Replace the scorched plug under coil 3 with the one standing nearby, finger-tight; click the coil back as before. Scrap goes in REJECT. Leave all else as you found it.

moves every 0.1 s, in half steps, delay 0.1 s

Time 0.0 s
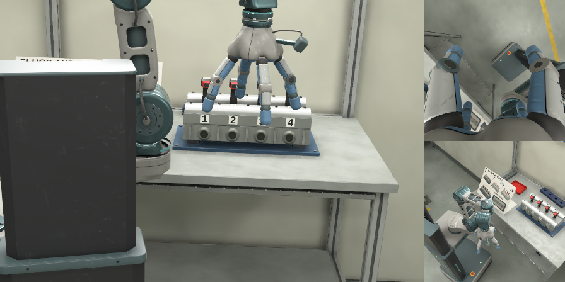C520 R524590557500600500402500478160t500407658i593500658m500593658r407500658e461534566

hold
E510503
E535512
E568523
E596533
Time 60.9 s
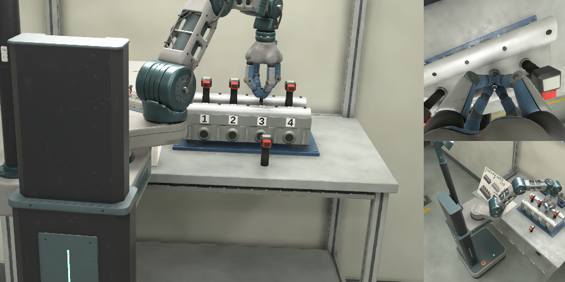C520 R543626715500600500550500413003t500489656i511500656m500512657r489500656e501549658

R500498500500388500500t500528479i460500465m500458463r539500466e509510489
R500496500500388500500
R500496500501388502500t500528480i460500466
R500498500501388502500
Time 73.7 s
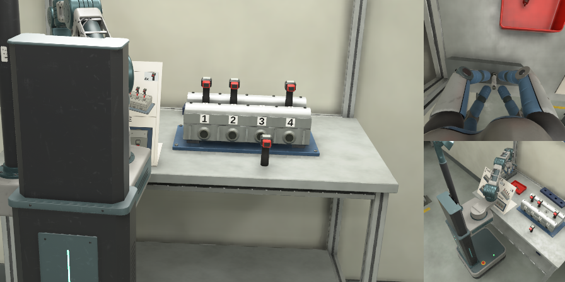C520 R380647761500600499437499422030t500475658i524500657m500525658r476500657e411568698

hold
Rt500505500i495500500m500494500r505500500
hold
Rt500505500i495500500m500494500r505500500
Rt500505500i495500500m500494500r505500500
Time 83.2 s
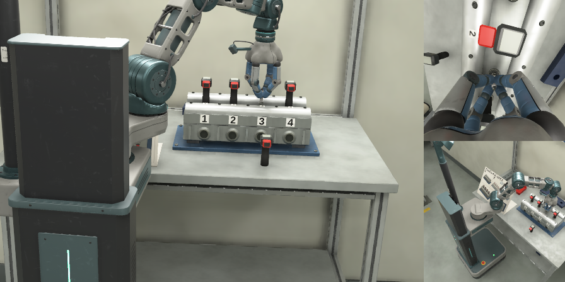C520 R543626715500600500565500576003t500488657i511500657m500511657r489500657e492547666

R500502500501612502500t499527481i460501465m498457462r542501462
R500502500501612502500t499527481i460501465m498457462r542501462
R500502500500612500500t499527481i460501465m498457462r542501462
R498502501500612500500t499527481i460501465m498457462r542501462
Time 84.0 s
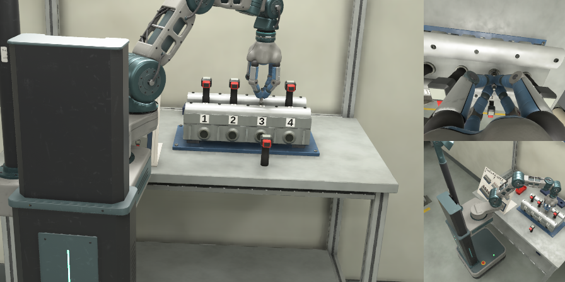C520 R543626715500600500569500428003t500488657i511500657m500511657r489500657e489549670

R501502502500612500500t499527481i460501465m498457462r542501462
R501502502500612500500t499527481i460501465m498457462r542501462
R501502502502604499500t499527481i460501465m498457462r542501462
R499502503502566499500t499527481m498457461r542501461
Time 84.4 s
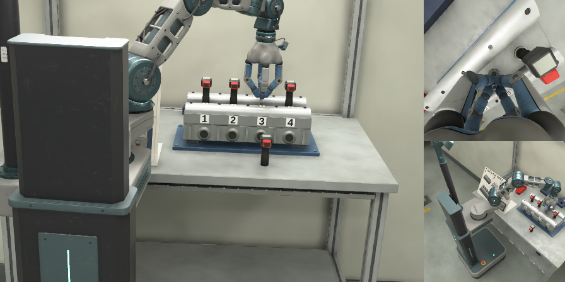C520 R543626715500600500493500400003t500488657i511500657m500511657r489500657e488551671

Rt499527481i460501464m498457461r542501461
R501502502t499527481i460501464m498457461
Rt499527481i460501465m498457462r542501462
Rt499521486i468501475m498465473r534501473
Rt500507496i488500493m499487493r513500493
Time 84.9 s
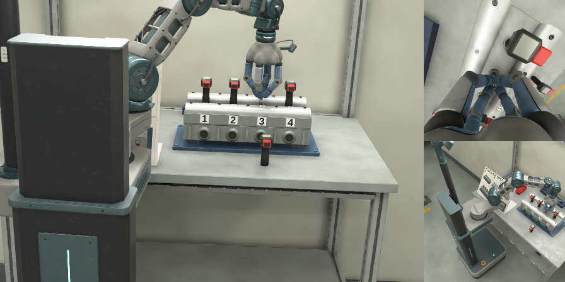C520 R543626715500600500464500407004t500488657i511500657m500511657r488500657e487551671

Rt500499500i501500500m500501500r499500500
Rt500497500i503500500m500503500r497500500
Rt500495500i505500500m500505500r495500500
hold
Rt500498500r498500500
Rm500503500r499500500
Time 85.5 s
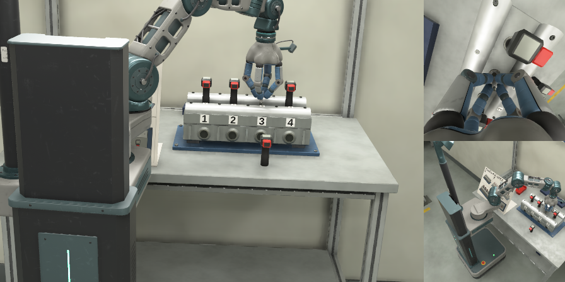C520 R543626715500600500464500407014t500483657i516500657m500516658r484500657e487551671

R500498500500492500500t500499500i501500500r499500500
R500494500500456500500i501500500
R500490500500414500500r499500500
R500490500500394500500i501500500
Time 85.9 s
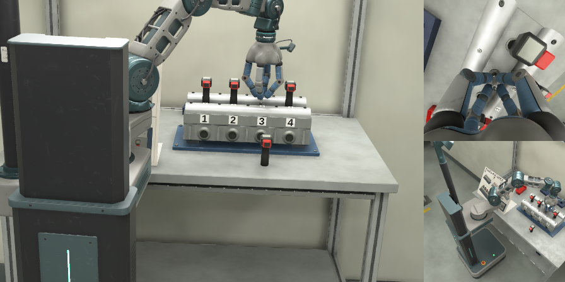C520 R543626715500600500477500403017t500482657i518500657m500518658r482500657e487551671

R500492500499390498500r499500500
R500496500500390500500
R499498498500390500500
R501500497500390500500
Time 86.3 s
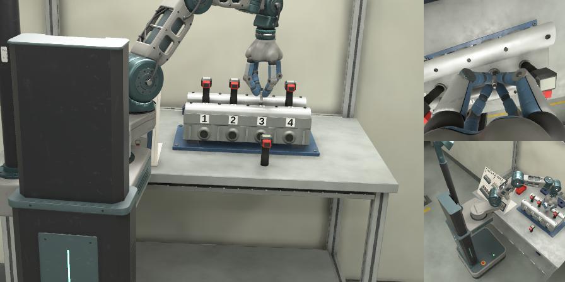C520 R543624716500600500555500416018t500482657i518500657m500519658r482500657e488549670

R500500500500390500500
R500500500500392500500
R500500500500392500500
R500500500500390500500
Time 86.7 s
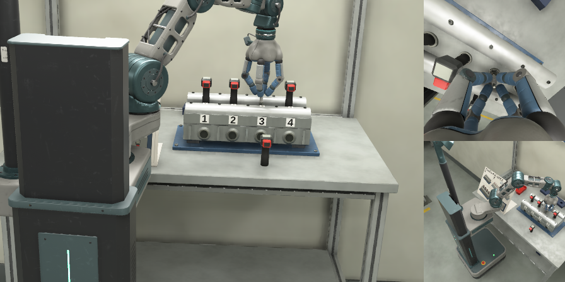C520 R543624715500600500598500482018t500482657i518500657m500519658r481500657e489548668

R500500500500390500500
R500500500500390500500
R500500500500390500500
R500500500500390500500
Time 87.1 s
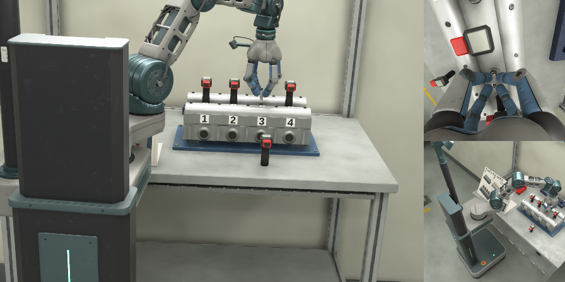C520 R543624715500600500580500560018t500482657i518500657m500519658r481500657e491547666

R500500500500392500500
R500500500500392500500
R500500500500390500500
R500500500500390500500
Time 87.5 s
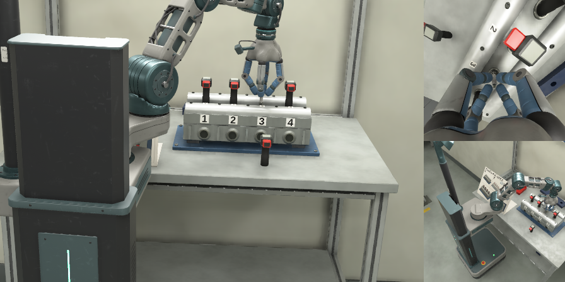C520 R543624715500600501511499599018t500482657i518500657m500519658r481500657e493547665

R500500500499390498500
R500500500499390498500
R498500501500390500500
R500502500500390500500
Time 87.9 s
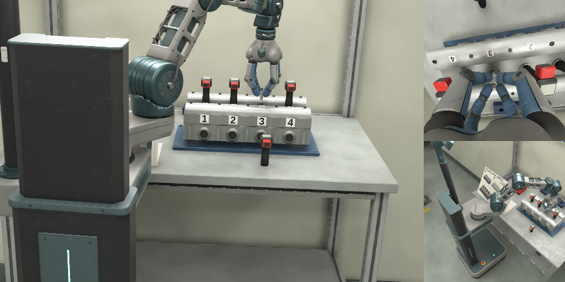C520 R543624715500600500435500576018t500482657i518500657m500519658r481500657e495547663

R500504500500392500500
R500506500500392500500
R500506500500398500500
R500504500500436500500
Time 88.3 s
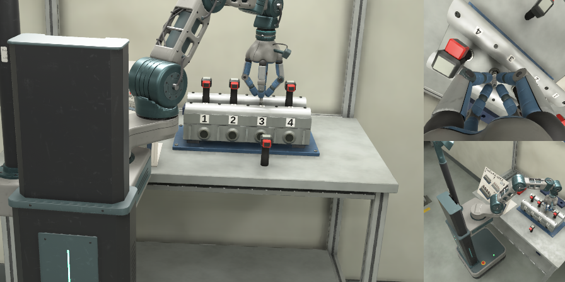C520 R543625715500600500400500505018t500482657i518500657m500519658r481500657e497547662

R500500500500476500500
hold
hold
Rt500504500i496500500m500494499r504500500
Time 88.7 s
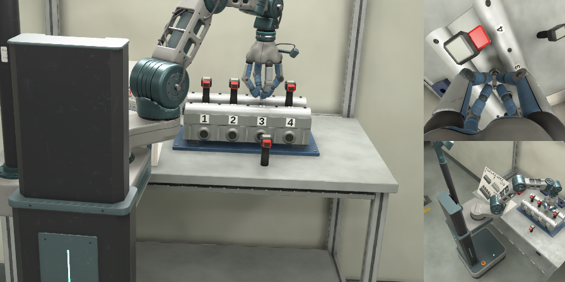C520 R543625715500600500403500475018t500482657i518500657m500519658r481500657e498547661

hold
Rt500504500i496500500m500495500r504500500
Rt500504500i496500500m500496500r505500500
Rt500504500i496500500m500501500
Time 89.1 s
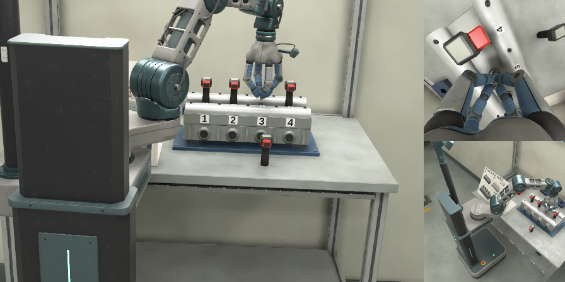C520 R543625715500600500403500476009t500486657i515500657m500514658r485500657e498547661

Rt500500501i501500500r505500500
Rt500505497i492500495m500490495r508500495
Rt500517489i474500483m500472483r525500483
Rt500522486i467500477m500466477r532500476
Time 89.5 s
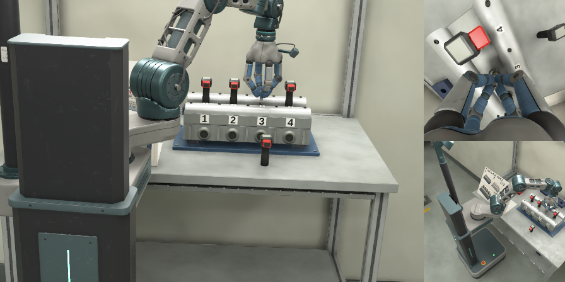C520 R543625715500600500403500476006t500488657i513500657m500513657r488500657e498547661

Rt500520487m500469478r530500478
R500498500500508500500t500520487m500468478r530500478
R500498500500546500500i468500477m500468477r531500477
R500498500500588500500t500521486i468500476m500467476r532500476e497498499
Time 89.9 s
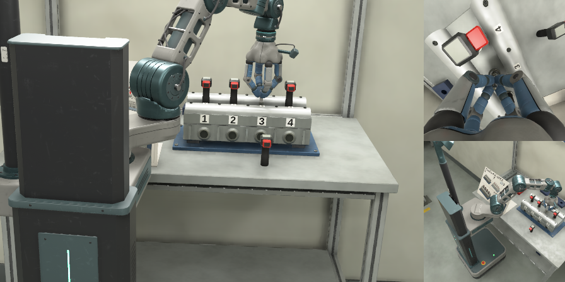C520 R543626715499600500402499482003t500489656i512500656m500511656r489500656e498547661

R500498500499608498500t500523485i466500474m500465473r534500473
R499498498500612500500t500525482i462500469m500462469r537500469
R500498500500612500500t500527480i460500466m500459465r540500465
R500498500500612500500
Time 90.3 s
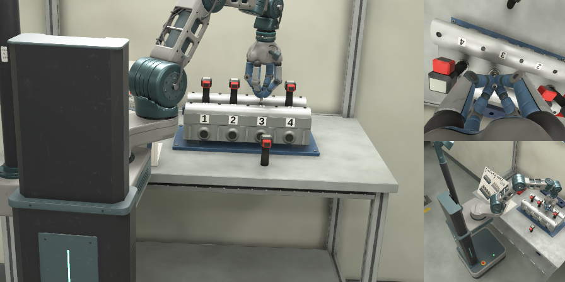C520 R543626715500600500418500557003t500489656i511500656m500511656r489500656e496547662

R498498501500612500500
R498498501500612500500
R498498501500612500500
R498498501500612500500
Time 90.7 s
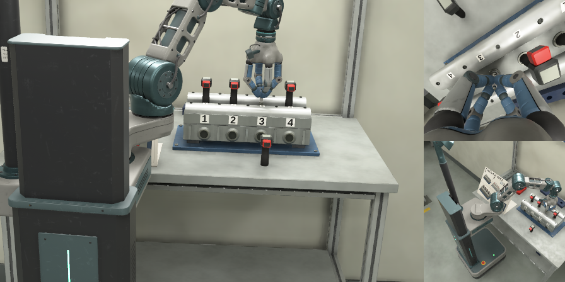C520 R543626715500600500488500599003t500489656i511500656m500511656r490500656e494547664

R500498500500612500500
R500498500498612501500
R500498500498612501500
R500500500500612500500
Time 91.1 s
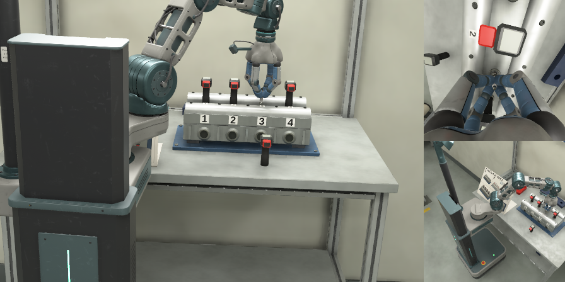C520 R543626715500600500565500576003t500489656i511500656m500511656r490500656e492547666

R500498500502612499500
R500498500500612500500
R501500502500612500500
R501500502500612500500
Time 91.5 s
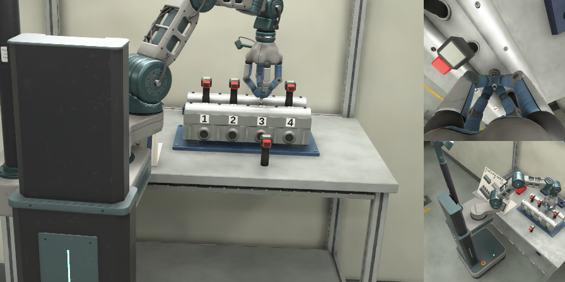C520 R543626715500600500600500502003t500489656i511500656m500511656r490500656e490548668

R500500500500612500500
R500500500500612500500
R500500500500612500500
R500500500500612500500
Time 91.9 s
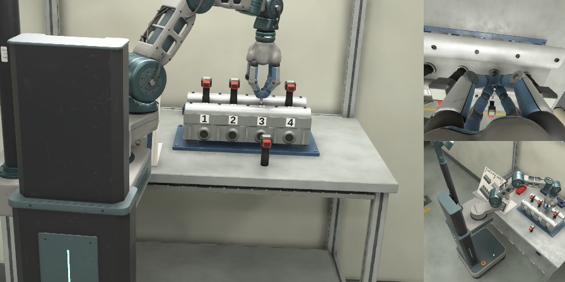C520 R543626715500600500569500427003t500489656i511500656m500511656r490500656e489549669

R500500500500612500500
R500500500500612500500
R500500500500612500500
R500500500500604500500
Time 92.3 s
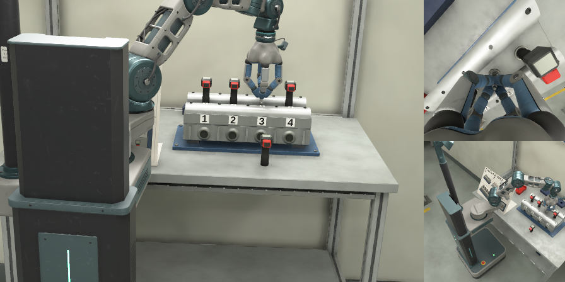C520 R543626715500600500492500400003t500489656i511500656m500511656r490500656e488550671

R500500500500566500500
hold
hold
Rt500526481i460499466r540499465
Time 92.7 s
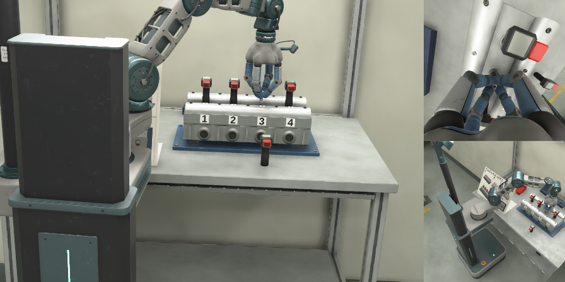C520 R543626715500600500455500411003t500489656i511500656m500511656r490500656e487551671

Rt500520486i468499476m501467475r532499475
Rt500507496i488500493m500488493r512500493
Rt500499500i501500500m500501500r499500500
Rt500497500i503500500m500503500r497500500
Rt500497500i503500500m500504500r497500500
R500500500
Ri502500500r498500500
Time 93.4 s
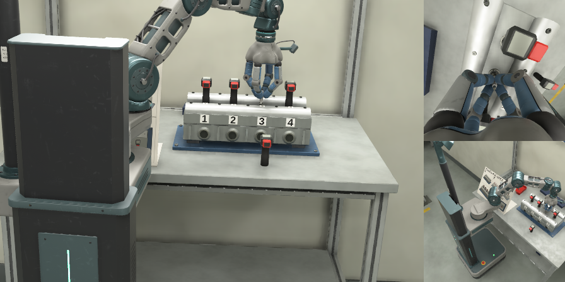C520 R543626715500600500455500411009t500486656i515500656m500514657r486500657e487551671

Rt500499500m500502500r498500500
R500498500500492500500t500498500i502500500r497500500
R500496500500454500500t500497501i502500501m500502501
R500492500500414500500i502500501r498500501
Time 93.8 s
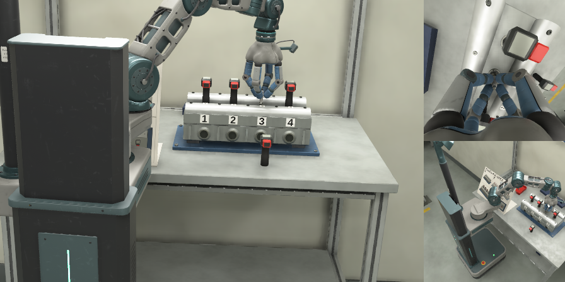C520 R543626715500600500461500408014t500484656i517500656m500517657r484500657e487551671

R500492500500392500500r498500501
R500492500500388500500m500501500
R500496500500388500500
R500498500500388500500
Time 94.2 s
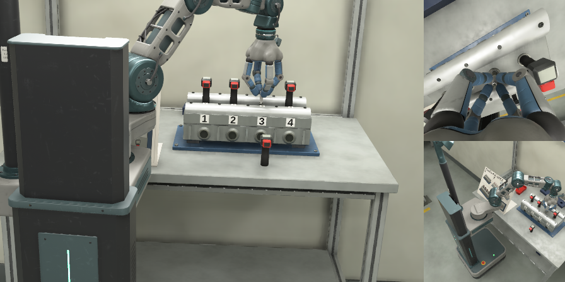C520 R543624715500600500537500407017t500482657i518500657m500518658r482500657e488549670

R502500499500388500500
R500500500500388500500
R500500500500388500500
R500500500501388502500
